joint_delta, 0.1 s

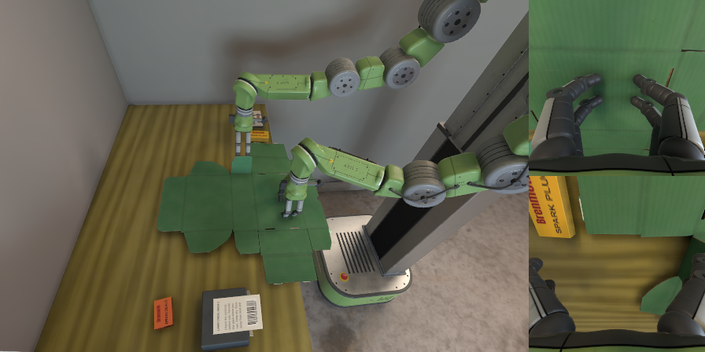R joints 5 24 40 24 150 100 54, 637 -247 832, 9 0 -100, 0 100 0, 126, tips 18 -101 127, 18 102 128, -18 102 129, -18 -100 130. L joints -22 -3 37 65 36 -114 -30, 492 40 798, 9 0 -100, 0 100 0, 44, tips 19 30 147, 18 -30 147, -18 -30 147, -18 30 147. Torso joints 741. Base. Camera 679 528 1546, -13 -64 -76, -99 12 7

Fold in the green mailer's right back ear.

R473592425447490507524500t500500500i500501500m500502498r500498498 L510542487443528477504504t500500500i500496501m500497501r500501501 T499 B500500500
